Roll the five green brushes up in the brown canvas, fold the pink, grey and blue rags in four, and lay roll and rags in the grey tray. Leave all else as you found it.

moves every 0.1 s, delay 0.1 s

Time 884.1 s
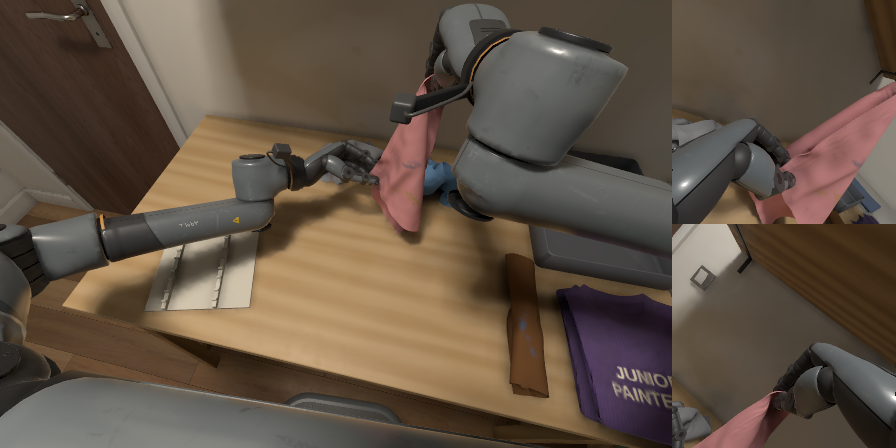C555 R536557347503582557504443582000t516539625i524553626m506550626r487548621e616563275 L520609352591526467466500406000t517462624i524445625m506446625r487445621e400583291 E508555

Lt500494499i499507499m500506499r500505500
Lt500495499i500506499m500502499r501506500
Lt501489497i499507498m500504498
Lt502484495i499509497m500505497
Lt503480494i499510496m500507497
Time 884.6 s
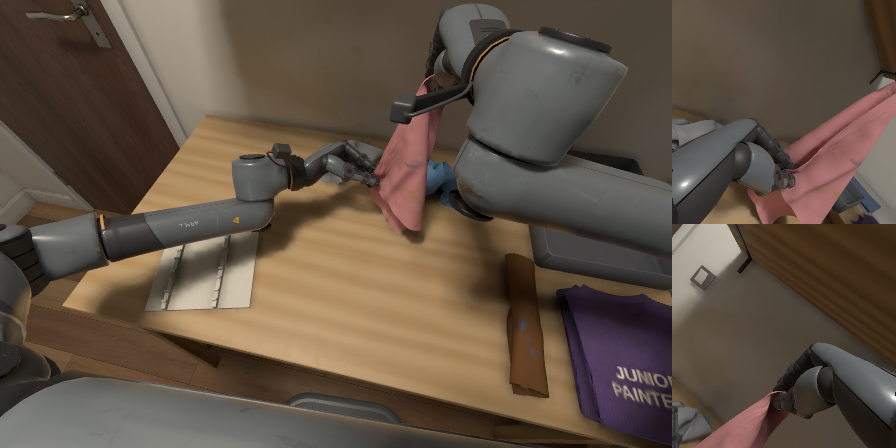C555 R536557347503582557504443582000t516539625i524553626m506550626r487548621e616563275 L520609352591526467466500406000t516463625i524448625m506449626r487452621e400583291 E508555

hold
hold
hold
Li499511496
hold
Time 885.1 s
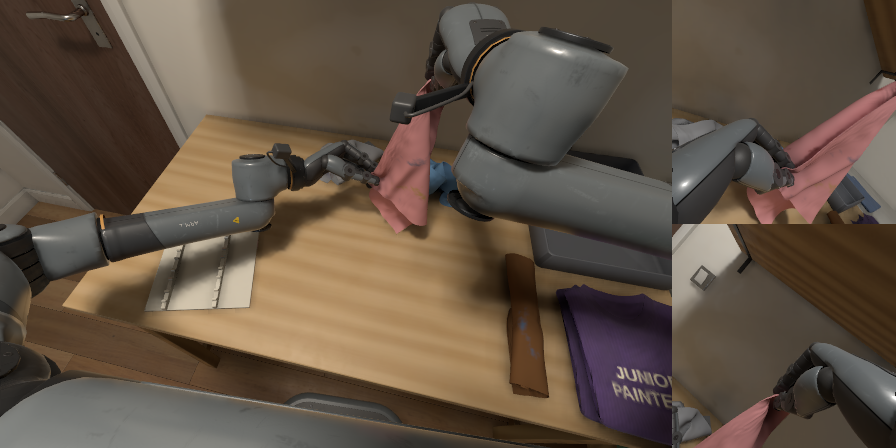C555 R536557347503582557504443582000t516539625i524553626m506550626r487548621e616563275 L520609352591526467466500406000t515461625i524447626m506449626r487453621e400583291 E508555

hold
hold
hold
hold
hold
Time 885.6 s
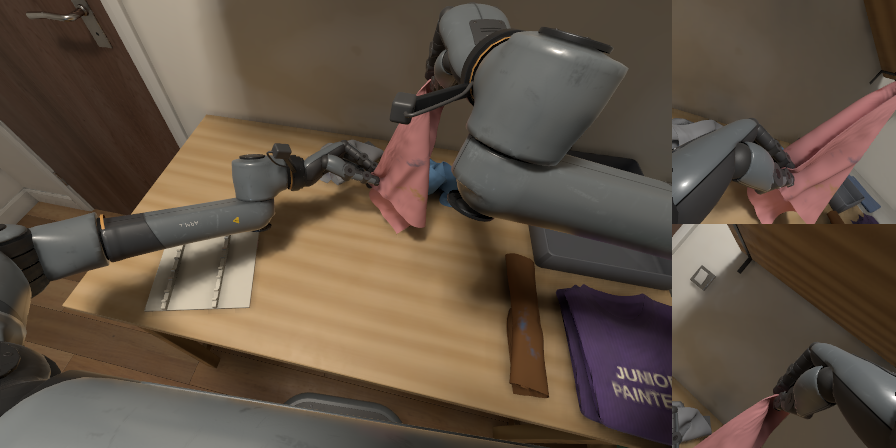C555 R536557347503582557504443582000t516539625i524553626m506550626r487548621e616563275 L520609352591526467466500406000t515461625i524447626m506449626r487453621e400583291 E508555

hold
hold
hold
hold
hold
hold
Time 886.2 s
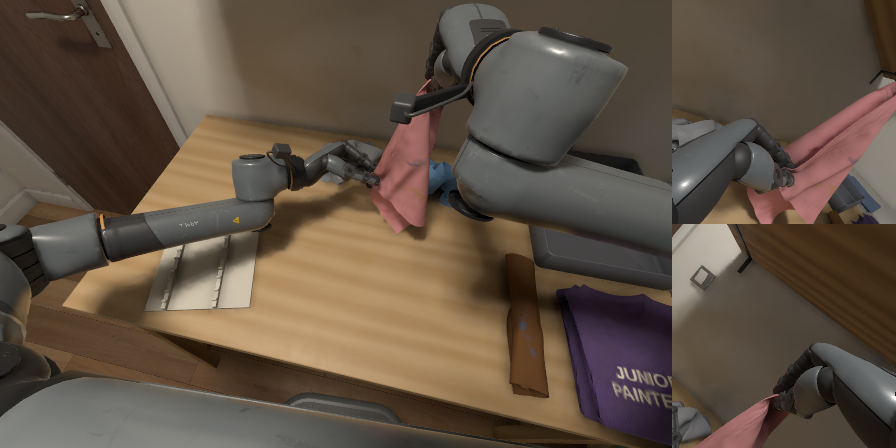C555 R536557347503582557504443582000t516539625i524553626m506550626r487548621e616563275 L520609352591526467466500406000t515461625i524447626m506449626r487453621e400583291 E508555

hold
hold
hold
hold
hold
hold
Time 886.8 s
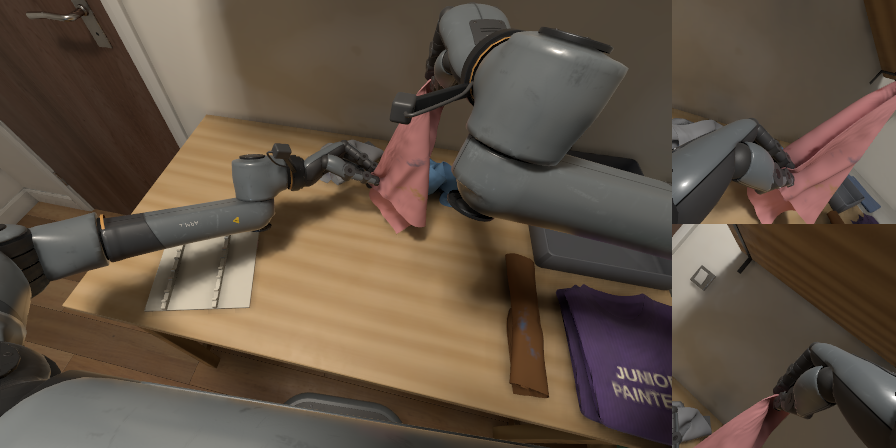C555 R536557347503582557504443582000t516539625i524553626m506550626r487548621e616563275 L520609352591526467466500406000t515461625i524447626m506449626r487453621e400583291 E508555

hold
hold
R502501501498500500500 L495497502502500504500
R503502502497501500500 L491494504504500508500
R503503502497501500500 L490492505505499510500
R503503502497500500500 L491492505505499510500
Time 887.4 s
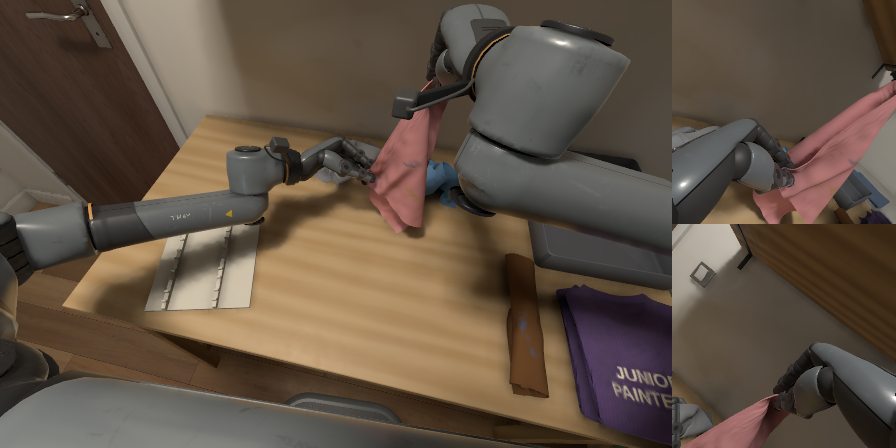C555 R537558348503584554504446584000t516539625i524553626m506550626r487548621e616563275 L517607354588536469466501406000t515461625i524447626m506449626r487453621e398575293 E508555

R504502503497500500500 L491493505505499510500
R504503503497501500500 L491493504505500510500
R504503502497501500500 L491493504505499510500
R503503502497500500500 L491493504505499510500
R504504502497500500500 L491492504505499509500
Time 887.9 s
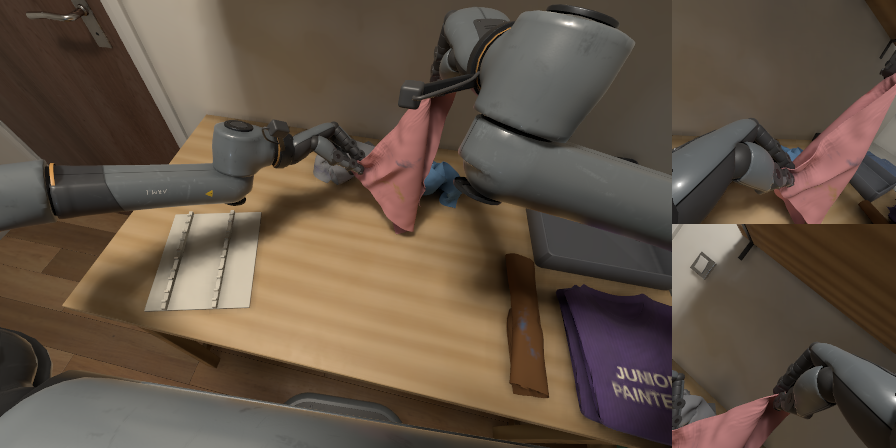C555 R539559349503587549505451587000t516539625i524553626m506550626r487548621e616563274 L511604356580555475468504405000t515461625i524447626m506449626r487453621e395558296 E508555

R504505502496501500500 L491490504506500509500
R504505502496501500500 L491490504505500510500
R503505502497500500500 L491490505505499510500
R504506502497500500500 L491490505505499510500
R504506502497500500500 L491491504505499510500
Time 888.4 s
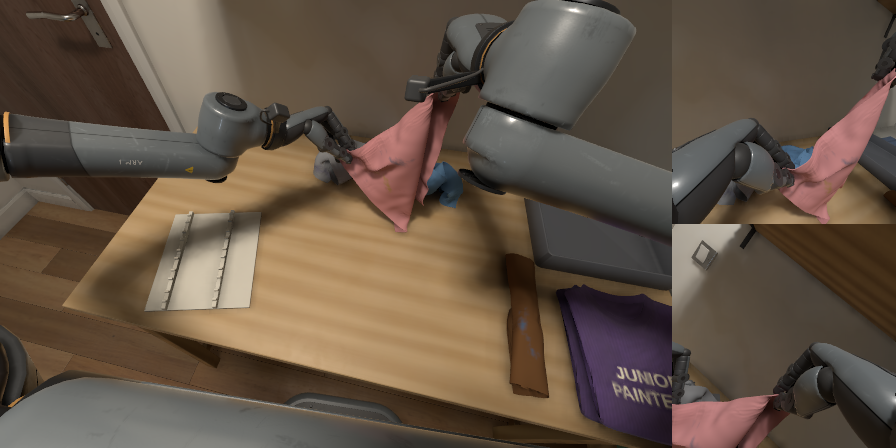C555 R541562350504590543506457590000t516539625i524553626m506550626r487548621e617563274 L506600359569570483468508406000t515461625i524447626m506449626r487453621e396540297 E508555

R504506503497501500500 L491491504506499510500
R503506503497501500500 L491490504505500510500
R502507502497500500500 L492489504505500510500
R502507502497500500500 L493489504505499510500
R502507503497500500500 L493489504505499510500
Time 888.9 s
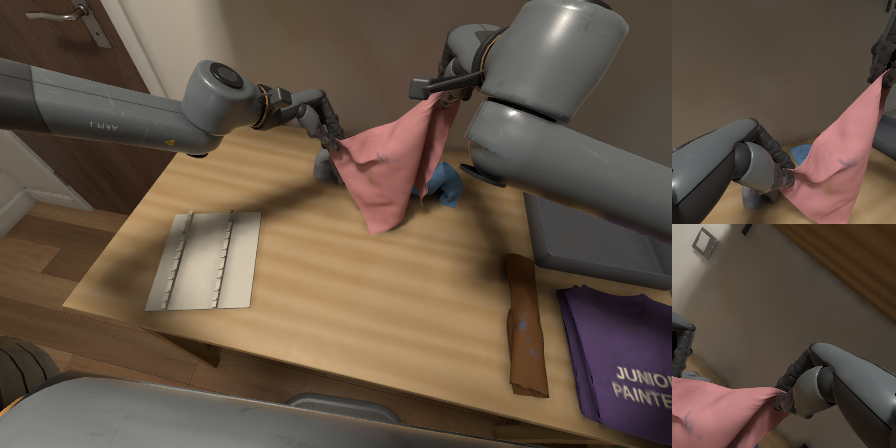C555 R543566351504593538506462592000t516539625i524553626m506550626r487548621e617564274 L501595362555583491468511406000t515462625i524447626m506449626r487453621e401521296 E508555

R501508503496500500500 L493489504505499510500
R501508503496501500500 L493489504505499511500e515469494
R501507503497501500500 L493488504506499511500
R501507502497500500500 L493489503506499510500e512477493
R501508502497500500500 L494489504505499510500e508483493
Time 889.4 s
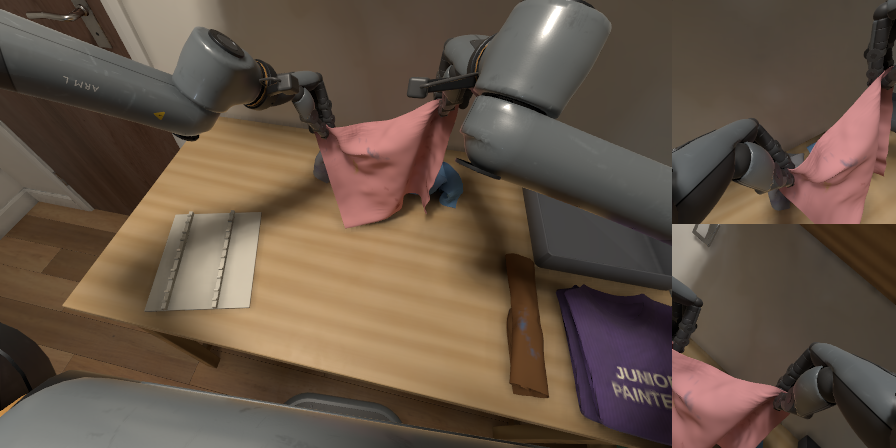C555 R543571353504595531507468595000t516539625i524553626m506550626r487548621e616565274 L496589365539592501467515407000t515462625i524448626m506449626r487453621e408505293 E508555

R500507503497501500500 L495490503505499510500e507487494
R499507504497501500500 L496491503505499510500e507488495
R498507504497500500500 L496491503505499510500e507489496
R499507503497500500500 L497490502505499510500e507490496
R499507503497500500500 L496490503506499510500e506491496
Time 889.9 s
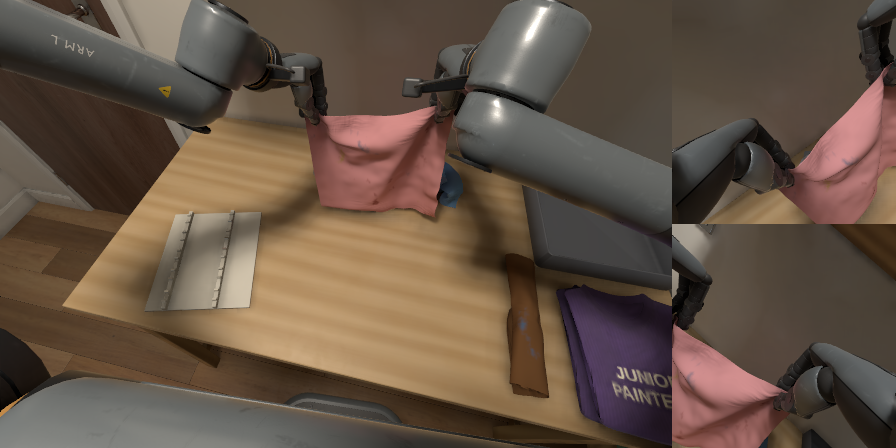C555 R543575355505597526508474596000t516539625i524553626m506550626r487548621e614566276 L493583367521597511466517408000t515462625i524448626m506449626r487453621e412499290 E508555

R498507503497500500500 L496490503505499510500e506492497
R498506504497501500500 L497490503505499509500e505494498
R499506504497501500500 L497491503505499509500e503497499
R499504502498500500500
L499498500501500502500
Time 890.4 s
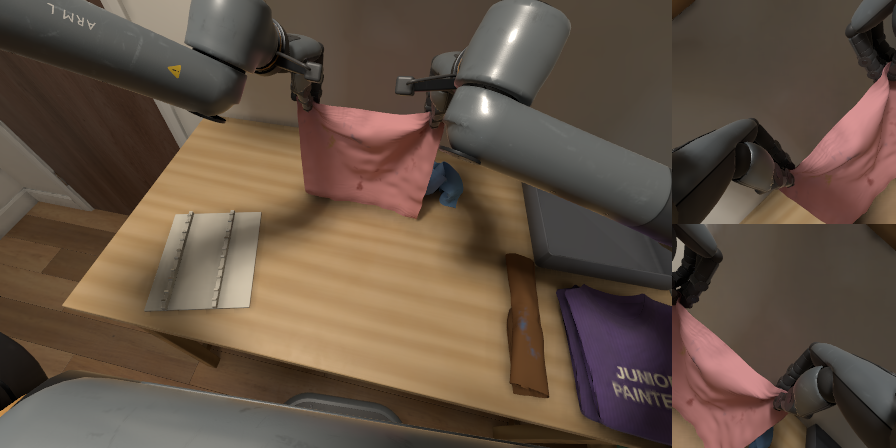C555 R542578356505598520509479597000t516539625i524553626m506550626r487548621e613566278 L491579369505598519464520409000t515462625i524448625m506449626r487453621e414496289 E508555

hold
hold
hold
hold
hold
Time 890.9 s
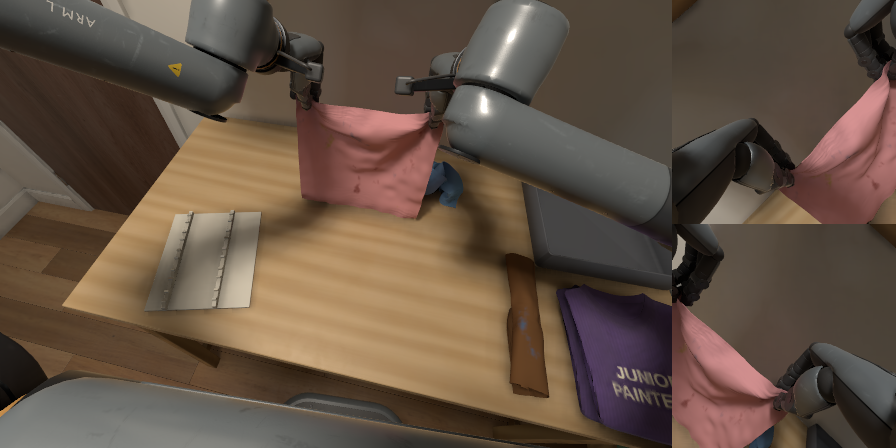C555 R542578356505598520508479597000t516539625i524553626m506550626r487548621e613566278 L491579369504598520464520409000t515462625i524448625m506449626r487453621e414496289 E508555

hold
hold
hold
hold
hold
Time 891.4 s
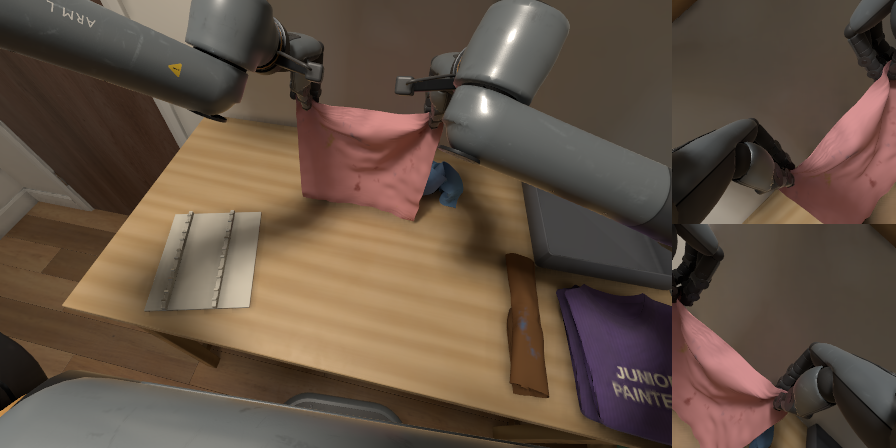C555 R542578356505598520509479597000t516539625i524553626m506550626r487548621e613566278 L491579369505598520464520409000t515462625i524448625m506449626r487453621e414496289 E508555

hold
hold
hold
hold
hold
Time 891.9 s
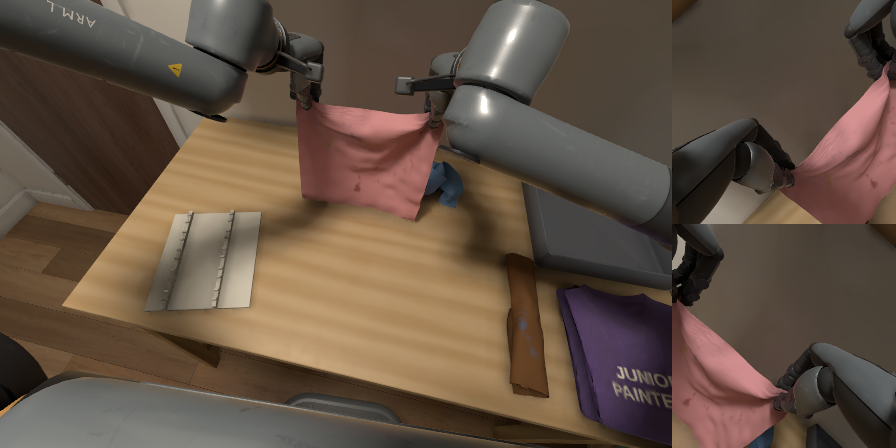C555 R542578356505598520509479597000t516539625i524553626m506550626r487548621e613566278 L491579369505598520464520409000t515462625i524448625m506449626r487453621e414496289 E508555

hold
hold
hold
hold
hold
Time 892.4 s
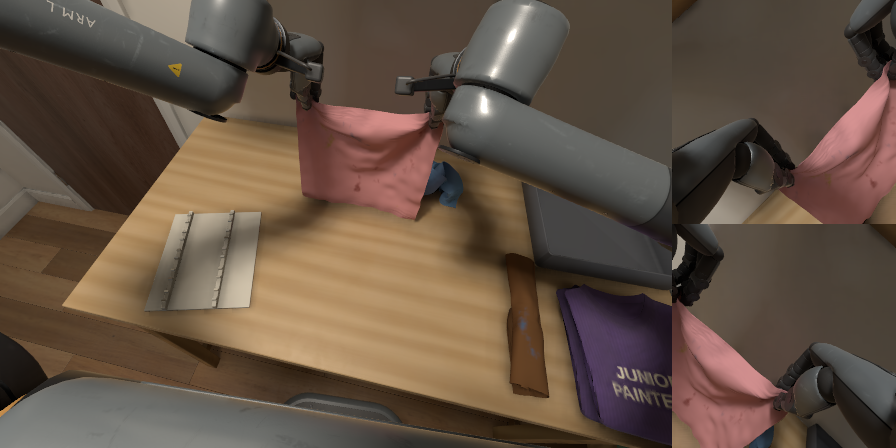C555 R542578356505598520509479597000t516539625i524553626m506550626r487548621e613566278 L491579369505598520464520409000t515462625i524448625m506449626r487453621e414496289 E508555

hold
hold
hold
hold
L501500500e493509504
Le484520507
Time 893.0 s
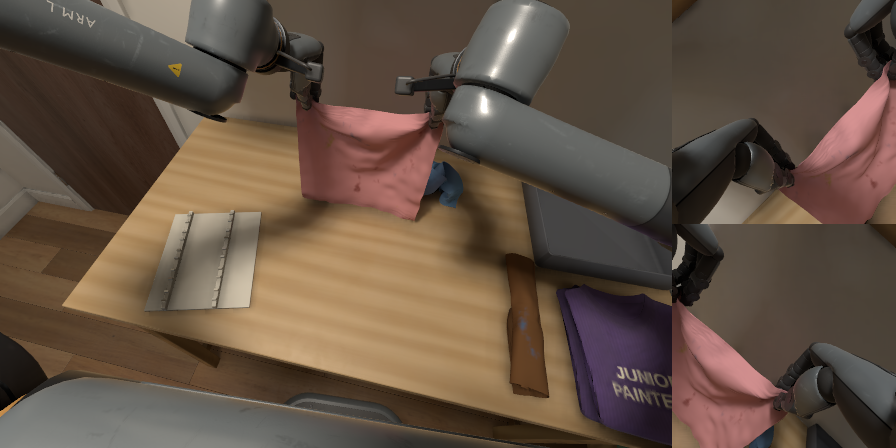C555 R542578356505598520509479597000t516539625i524553626m506550626r487548621e613566278 L491579369504598520464520409000t515462625i524448625m506449626r487453621e413498289 E508555

L500501500e481526508
Le482527507
Le484525506
Le486525506
L500500499500500499500e488526506
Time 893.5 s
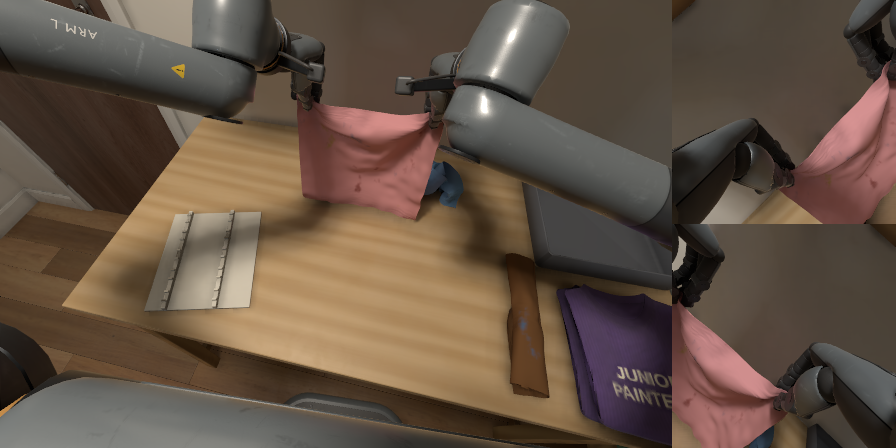C555 R542578356505598520508479597000t516539625i524553626m506550626r487548621e613566278 L491579369504598520464520409000t515462625i524448625m506449626r487453621e404512293 E508555

Le489526505
L500500500e491525505
Le492525505
Le494525505
Le495526505
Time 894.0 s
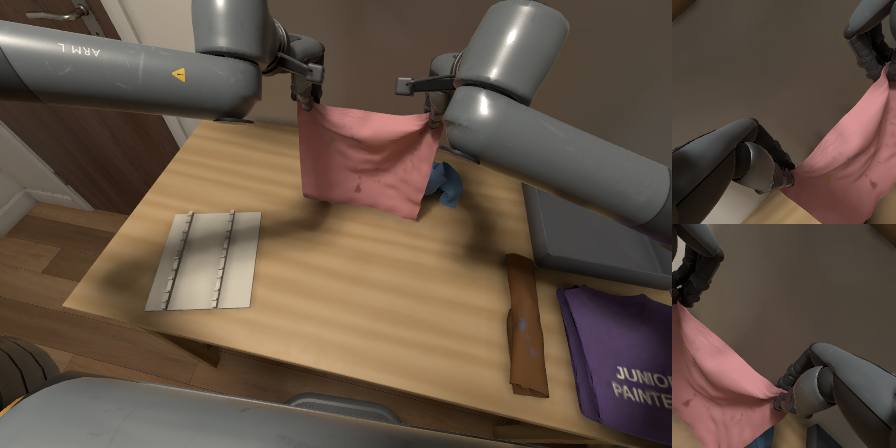C555 R542578356505598520508479597000t516539625i524553626m506550626r487548621e613566278 L491579368505598520464520409000t515462625i524448625m506449626r487453621e399526296 E508555

Le496527505
L500499500e496527504
Le499529505
Le498530504
Le499533504
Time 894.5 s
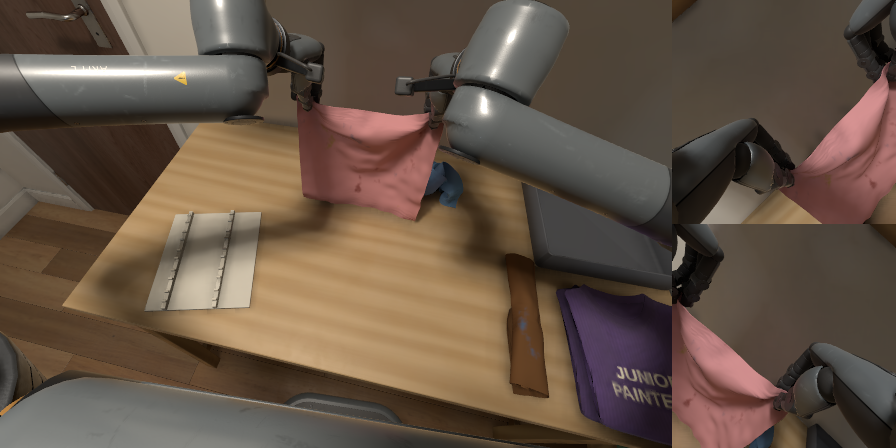C555 R542578356505598520508479597000t516539625i524553626m506550626r487548621e613566278 L491579369504598520464520409000t515462625i524448625m506449626r487453621e397542298 E508555

Le503535505
L500500500e505538504
Le507540503
L499500500e512542503
L499500500499499500500e514543502
